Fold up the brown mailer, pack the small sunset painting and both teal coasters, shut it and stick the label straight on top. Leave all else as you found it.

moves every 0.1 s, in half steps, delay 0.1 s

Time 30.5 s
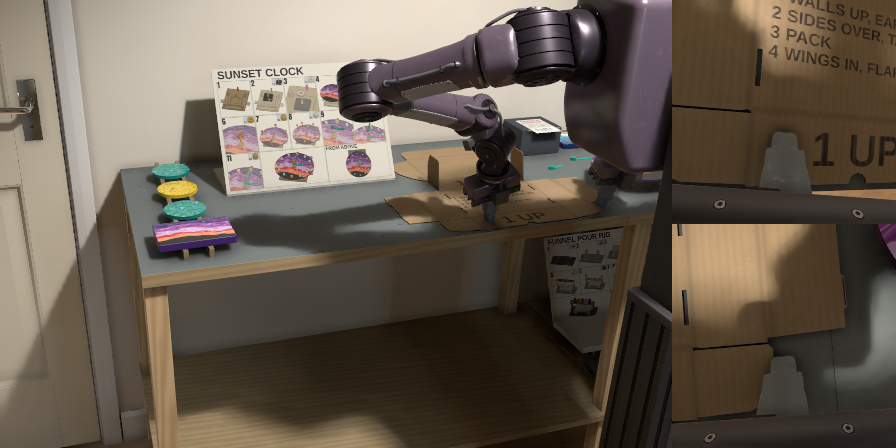C524 R650675665487594532595503531000e729582639 L582674641510591540593476530000e509589579

R479468493494498519500
R483478493
R485490494498500508500
hold
hold
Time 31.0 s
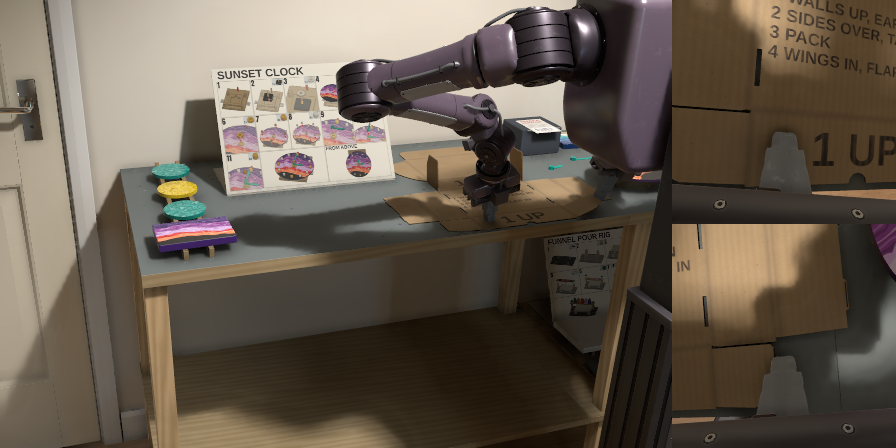C524 R648670664480593529594511531000e733579636 L582674641510591540592476530000e509589579

R479480493496498511500
R467460489493498521500
R456454484492500527500
R446462481492500527500
R435486477494500522500
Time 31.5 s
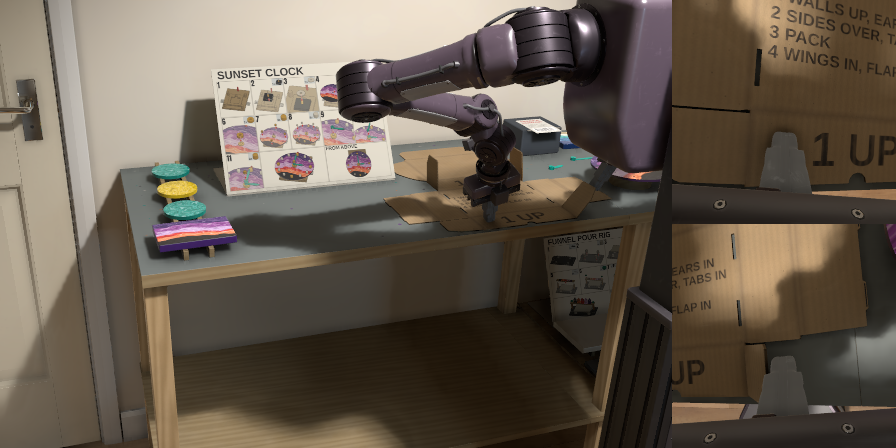C524 R643663662466591525592526530000e736577633 L582674641510591540592476530000e509589579

R428508478497500514500e467520530
R432528478e452528540
R442540481
R465550485
R488548493
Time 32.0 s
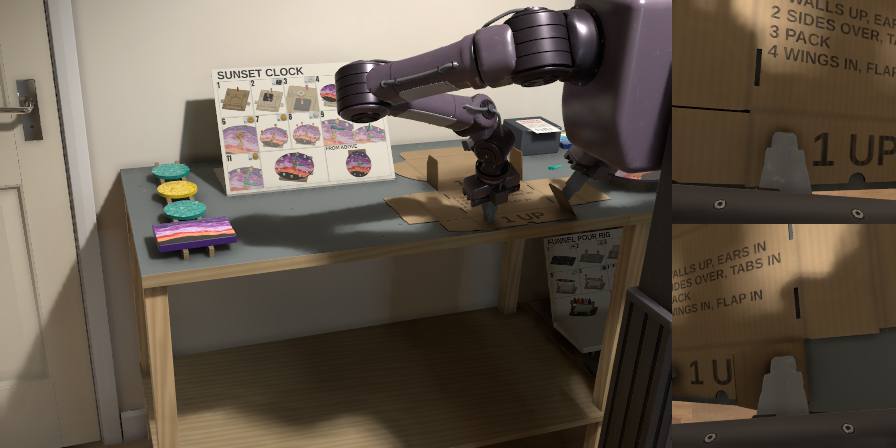C524 R625669657459588522589534530000e728583640 L582674641511591540592476530000e509589579

R499532497
R502514501
hold
hold
L466492488495498504500
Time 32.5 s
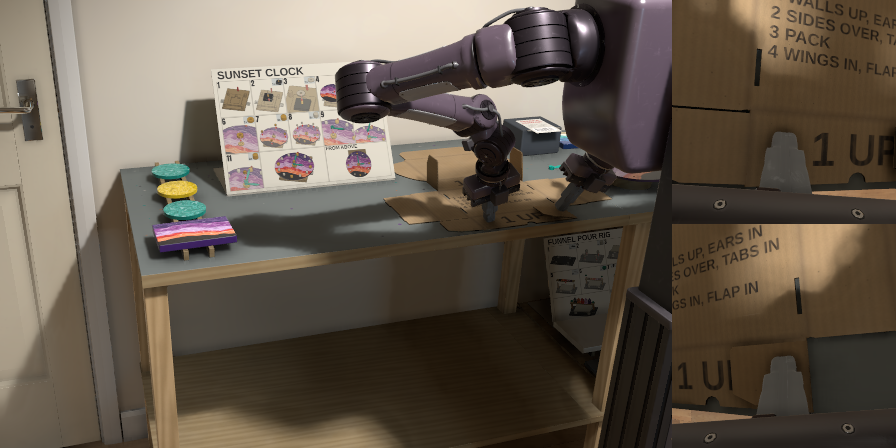C524 R624674656458588523589535530000e726586640 L582674641511591541592476530000e509589579

L427476479494498510500
L403476473496498516500
L399488468495500518500e473462450
L406508468495500518500e480470454
L421522474494500515500
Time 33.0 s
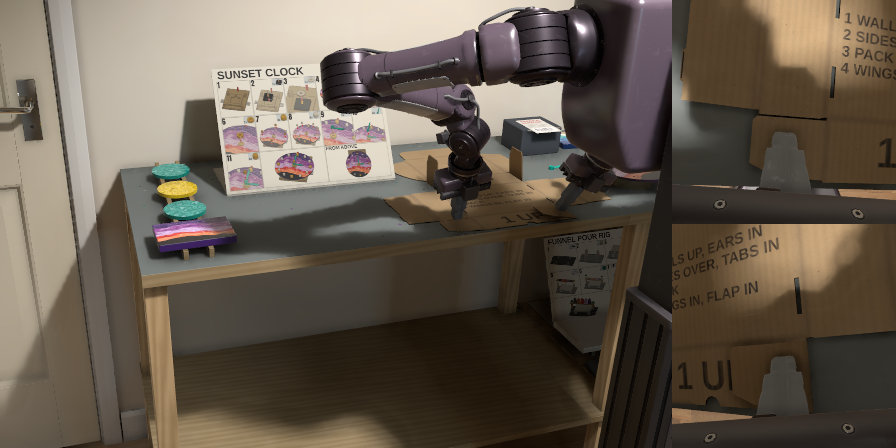C524 R624674656458588522589535530000e726586640 L561671635499593536594488531000e503582569

L454522483497500510500
L485514494
R504506500500500500500 L498510499499500502500
L505508503
L519508506
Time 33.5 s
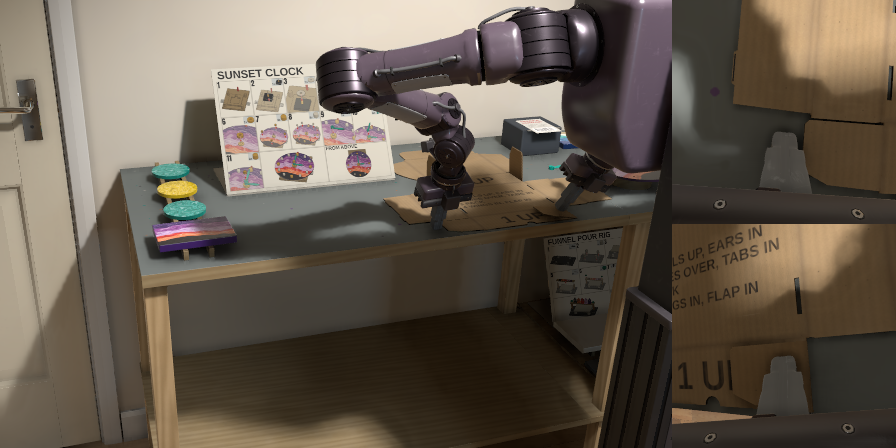C524 R624674656458588522589535530000e726586640 L552675632494594534595495531000e502580563

L533508511
L535506511
L531504510
hold
L521502507
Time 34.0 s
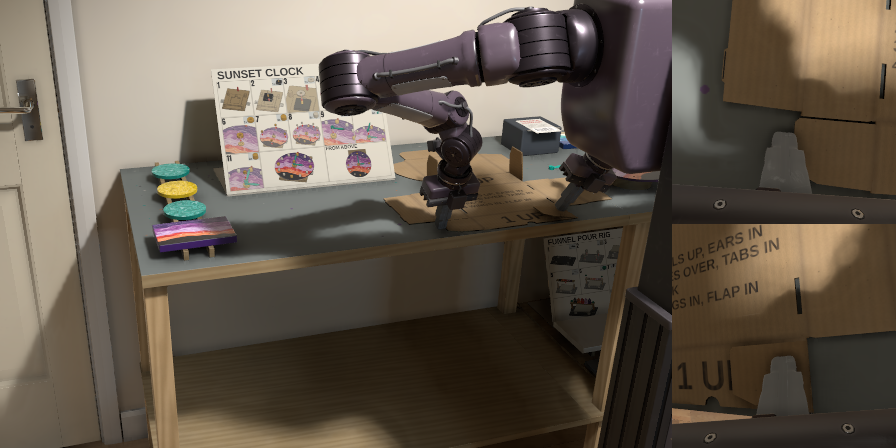C524 R624674656459588523589534530000e726586640 L555675632492594533595497532000e503582568

L519496506
L518488508
L518474508505500487500
L518464505509500480500
L523458504508502477500
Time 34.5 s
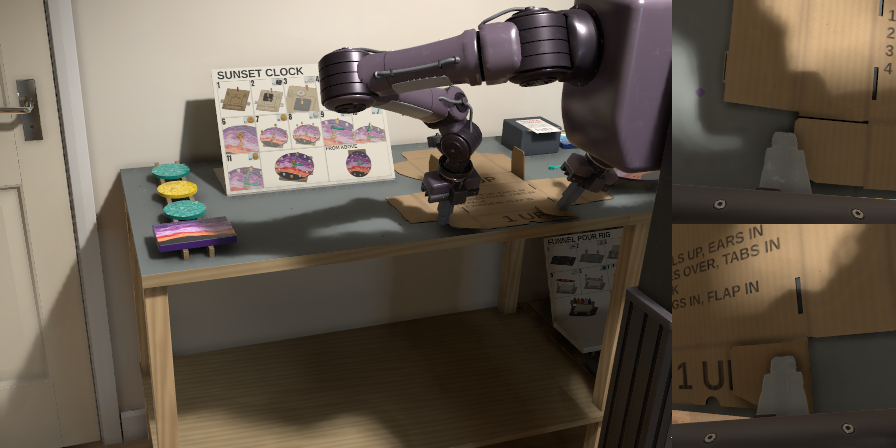C524 R625674657459588523589534529000e726586640 L556672633496594535594492532000e503581567

L531454506507502476500
L542454512508500473500
L551462515510500474500
L567486519507502479500e504506518
L579514524503502486500e513526551
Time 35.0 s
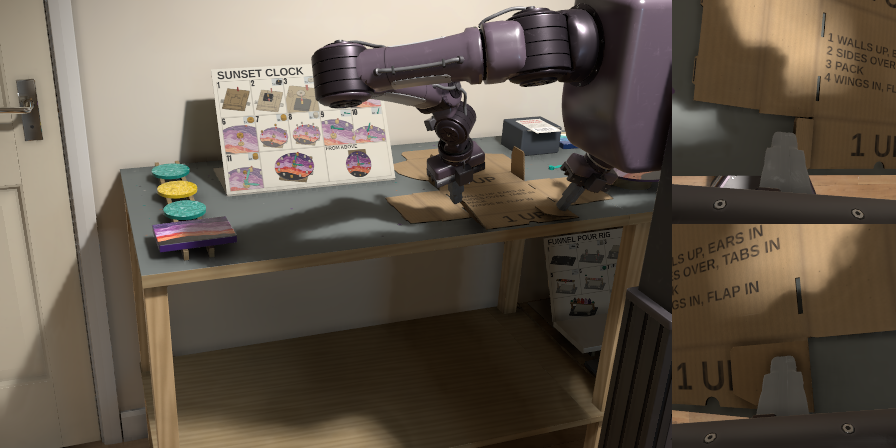C524 R625674657459588523589534530000e726586640 L564661636515590542591470531000e500576558

L570530526e519536561
L561540518502500497500e522536554
L536546509
L513550501
L501536498
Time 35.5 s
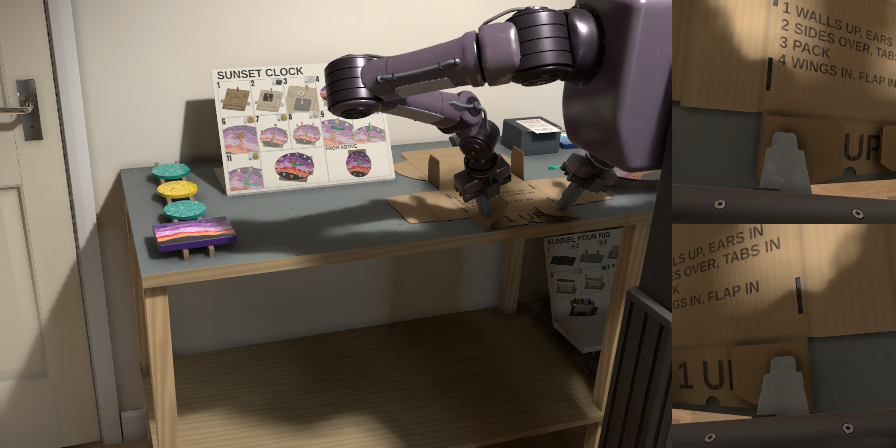C524 R625674657458588522589535529000e726586640 L580671641520588543589466530000e505585571

R501502498 L497516496
R511478501 L485482494
R527452506499498497500 L468452487498500503500
R554442514502498492500 L445440480498500508500
R573454518504500489500 L428450473495500513500
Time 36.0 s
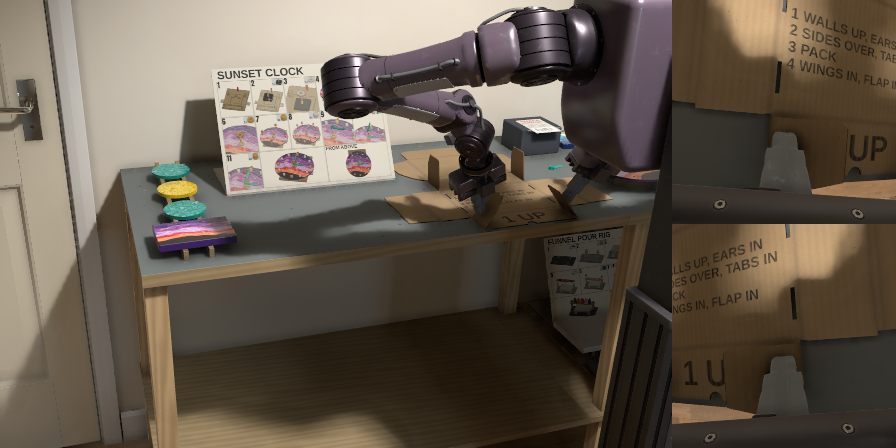C524 R629667658460589522589533530000e729583639 L575667640519589542590467530000e504584568

R552474513505500491500 L451472481497500510500
R518492505502500497500 L483492493
hold
hold
hold
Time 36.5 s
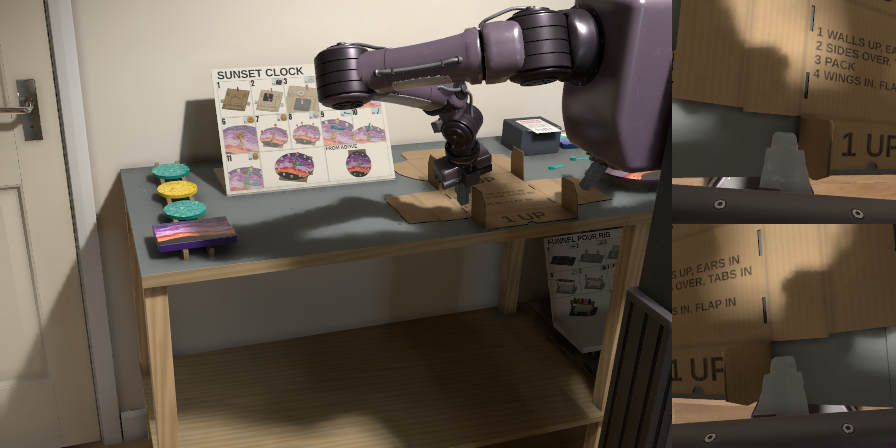C524 R638663661464590524591528531000e735578635 L566663637514590541591472530000e501578561

L502498497
hold
L502498497
R501500498
hold
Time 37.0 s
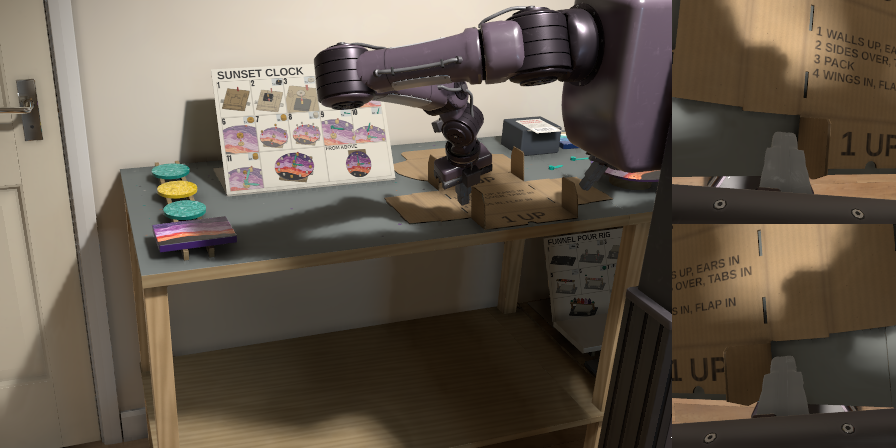C524 R638663661464590524591528531000e735578635 L567662636514590541591472530000e501578561

hold
hold
R504500489500500496500 L494494519503516504510
R508500482502500492500e491496511 L485488540504532505518e502488517
R506500481502500492500 L480486548504536505500e502486522
R506498481502500492500 L481488547503536506523
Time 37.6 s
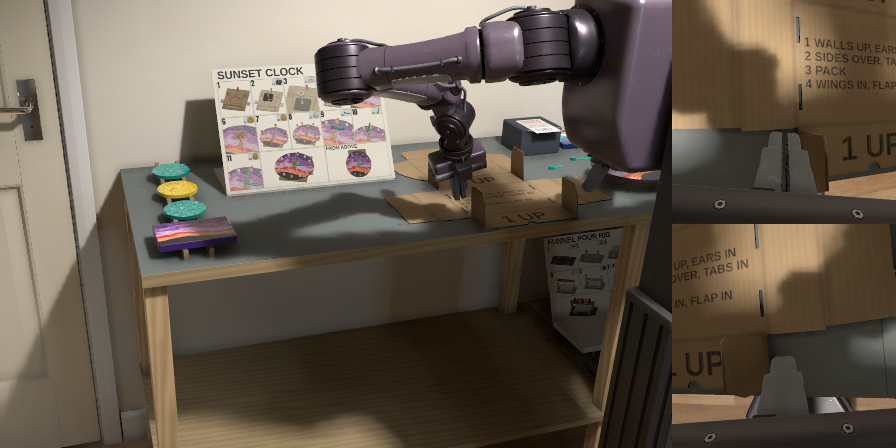C524 R639663658468591525592524531000e734578636 L564661642518590540595474515010e501577563

R506498478502500492500 L484490544505536507500
R507498476504500493500 L491490541505536507508
R508500477505500491500 L499492538503536506500
R510500478503500490500 L508496534504536505506
R506500481502500492500 L516500532504536505500
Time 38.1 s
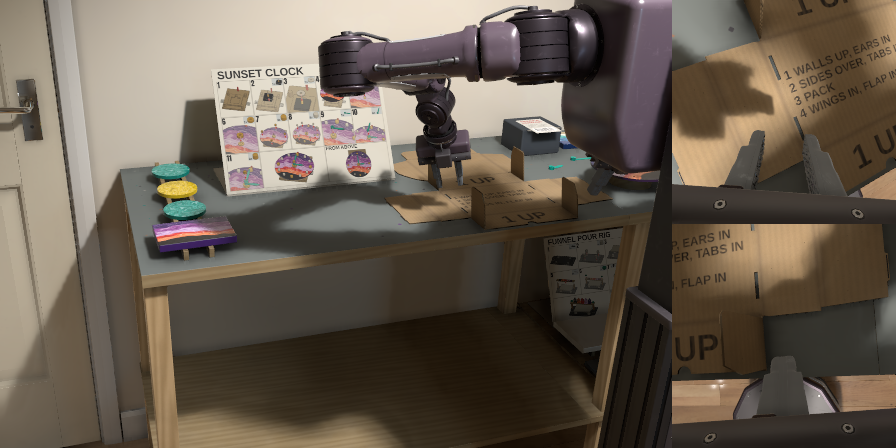C524 R641663653475593528594516532000e732578638 L562659654526590535596480480040e502576570

R505500480502500492500 L527504529505536507505
R506500478503500490500 L539508524505536507500
R506500478503502490500 L545512518503536506505e523500552
R505500480502502492500 L549512519504536505500e527500554
R502500480502500492500 L551512520506536506505
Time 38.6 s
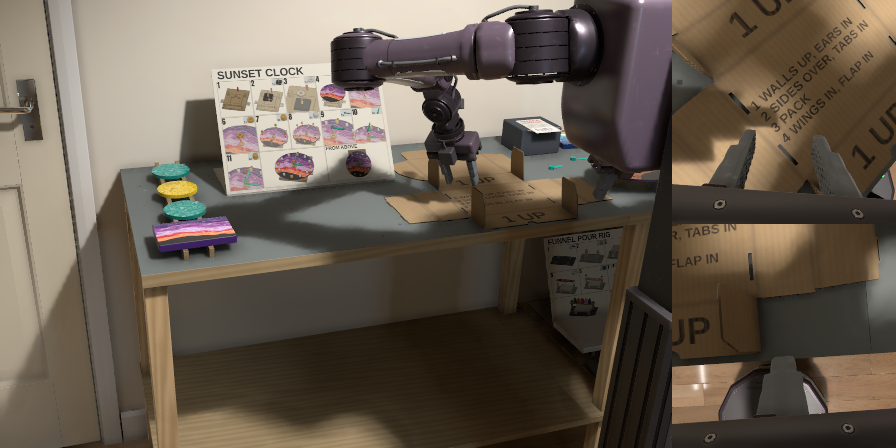C524 R642663647483594530595507531000e726580642 L571661662532590528584487447050e507576582

R497504480502500492500 L552514518505536507500
R490504481502500492500 L552512518503536506505
R486506485503500495500 L552512518503536506500
R482508492502500497500 L549512519506536506505
R480508495 L552512518506536506500
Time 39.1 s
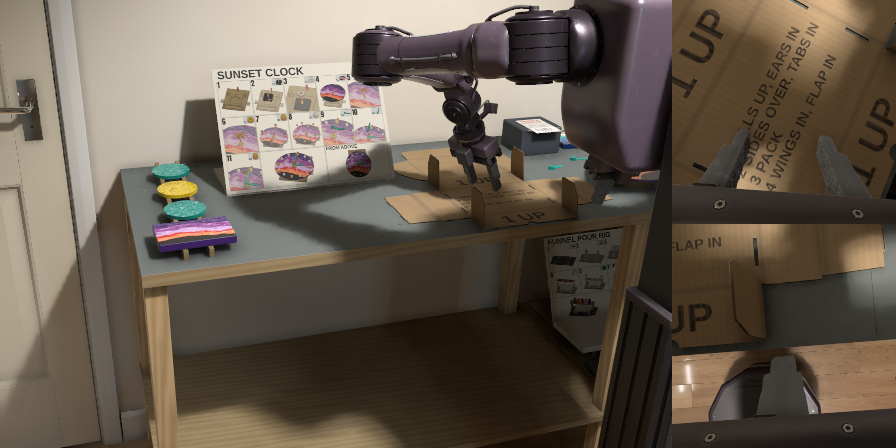C524 R640664643488594532595501531000e716584647 L585665668535591520561494421065e516578597

R477508496 L552514518503536506505
R476508498e477524501 L550514517503536506500e556494552
R479508500e482530495 L546514517504534505500e555492545
R487504502e489512499 L533514511503520504500
R493500505e495494504 L517518503502506501500
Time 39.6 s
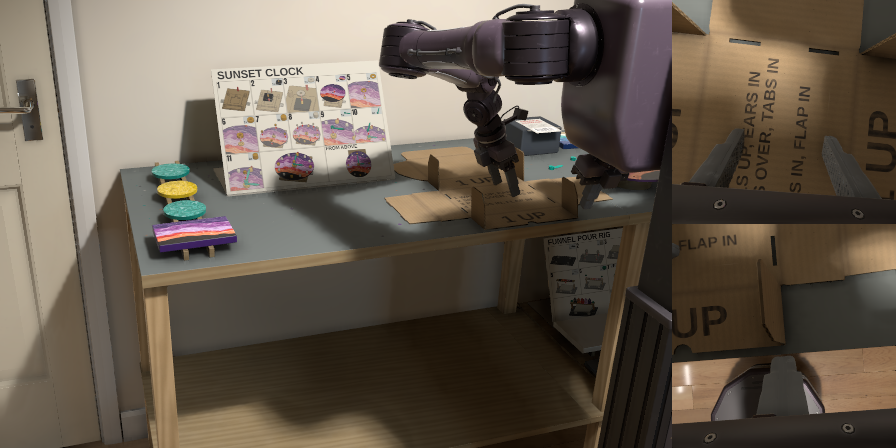C524 R634667643489594532595500531000e709590649 L599670674536593511532499405070e530577610

R496498507e497486505 L510518499
R497498505e495486504 L507518499
R497498505e498490503 L509518500
R495496509e498492503 L509518500
R495486513e495478509 L505512498
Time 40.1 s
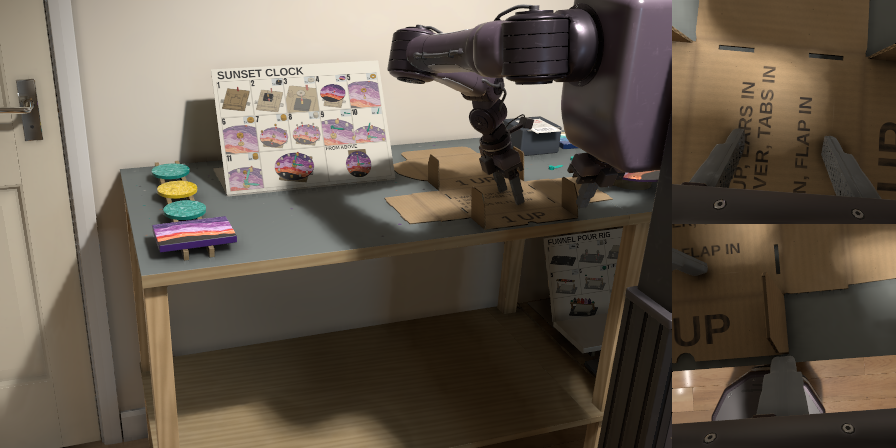C524 R633667646489594532595500531000e707587650 L601674675536593512531500405070e534580612

R493474521e491462516 L504512497
R491470529e488456516
R490472534e490458513
R487474539e497468510
R484476544
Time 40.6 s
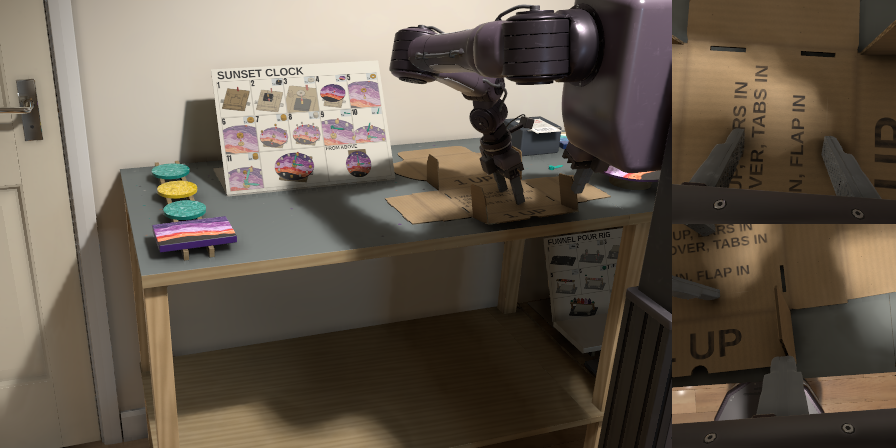C524 R631660652489594532595500531000e705578654 L602674675536593512531500405070e535580613

R484484548
R484492553
R483504555
R484512553
R486518549
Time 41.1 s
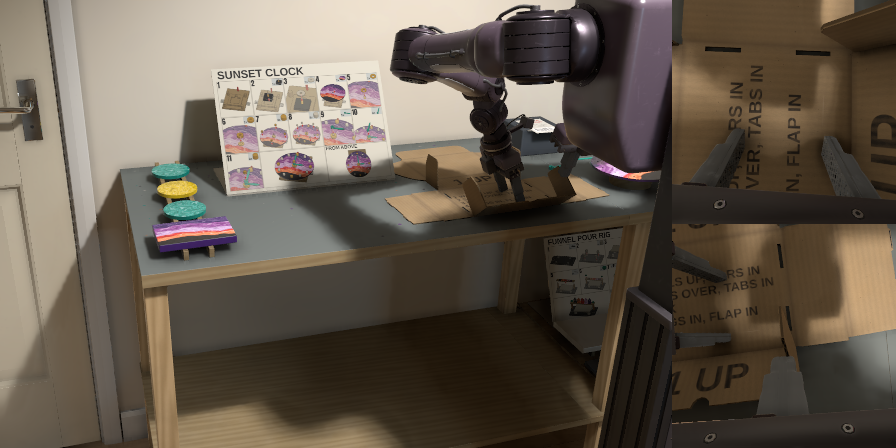C524 R626656665489594533595501531000e704574655 L602674675536593512531500405070e535580613

R490524547
R491530541
R495534534e487508502
R499530518
R506516501
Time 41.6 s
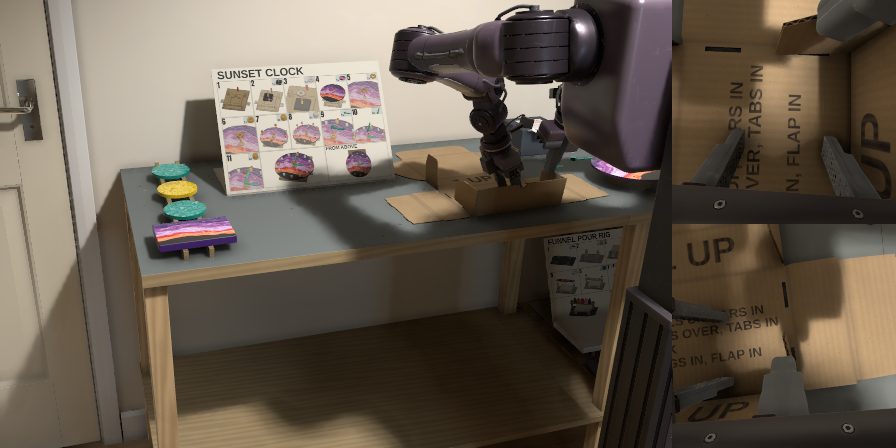C524 R621659677488594533595501531000e701575656 L602674675536592512531500405070e535580613

R507476495
R503440502
R488434537
R477454565
R470478582e462484511
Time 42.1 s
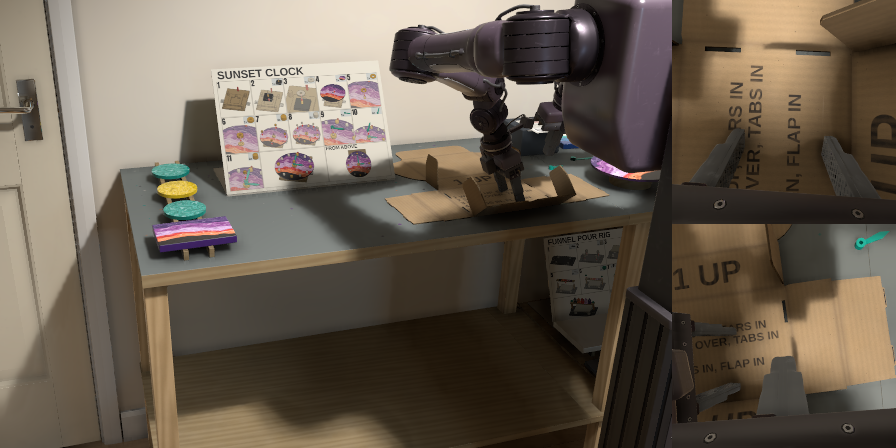C524 R620648683489594532595501531000e701571656 L602674675536593512531500405070e535580613

R467494587e455486511
R469500588
R469500588
R469502588
R470508586
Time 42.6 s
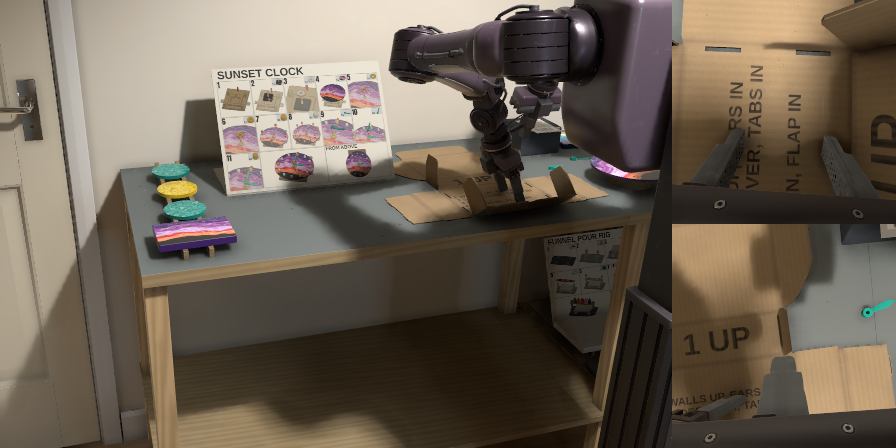C524 R611647707489594532595501531000e688568659 L602674675536593512531500405070e535580613

R477532574
R487558555
R501580531
R509584508
R511556497
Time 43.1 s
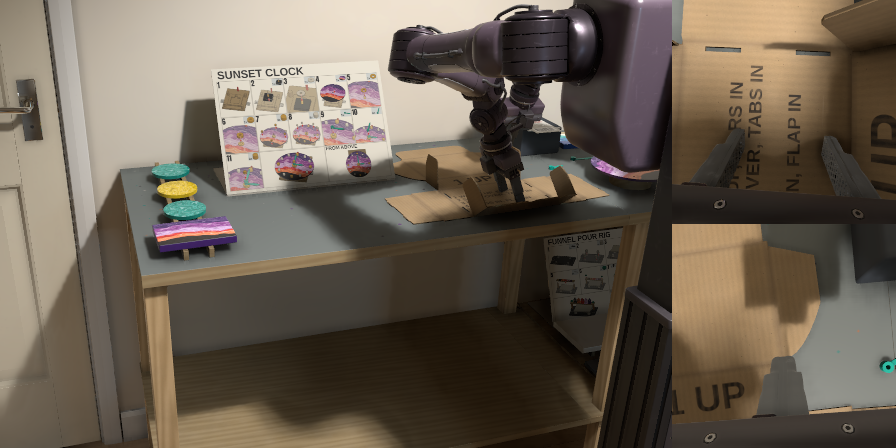C524 R607661723489594532595500531000e672574658 L602674675536592512531500405070e535580612

hold
hold
hold
R500510491499494497500
R495510488499490497500
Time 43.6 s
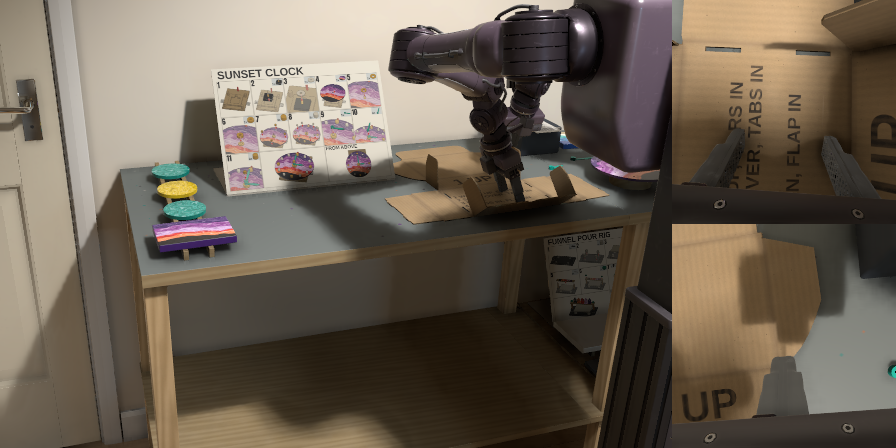C524 R607665723488594533595501532000e672577658 L602674675536592512531500405070e535580612

R499498481498492499500
R508482473
R514472467
R514472462
R516474456
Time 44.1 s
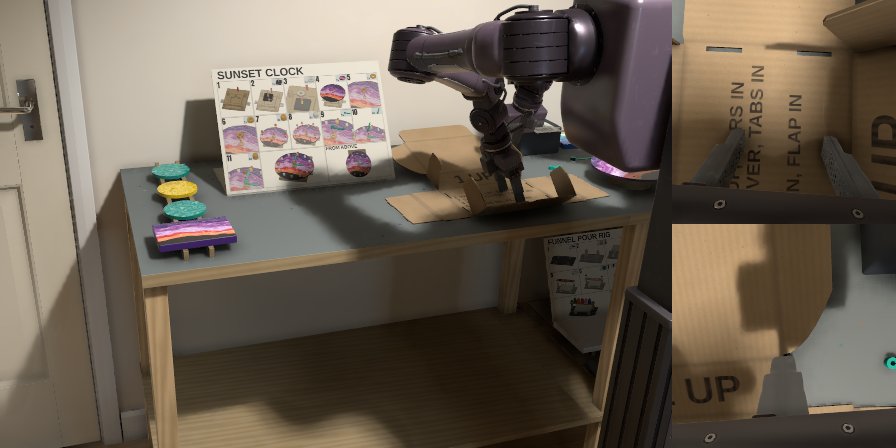C524 R608660719487594532593500536000e677576658 L602674675536592512531500405070e535580612

R519476451
R522488444e537490500
R524500440
R525512439
R524520440
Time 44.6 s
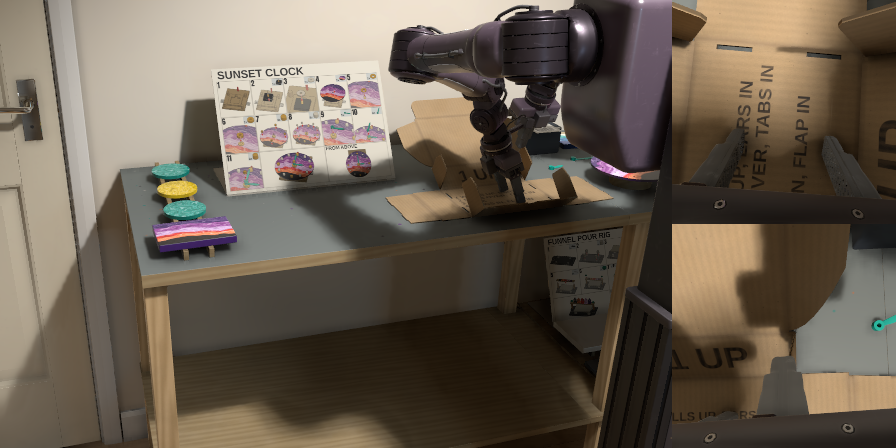C524 R611654707487593533593501536000e688572659 L602674675536592512531500405070e535580612

R523530447
R521536454
R523542463
R523544472 L497506496
R518536489 L483476493499498502500
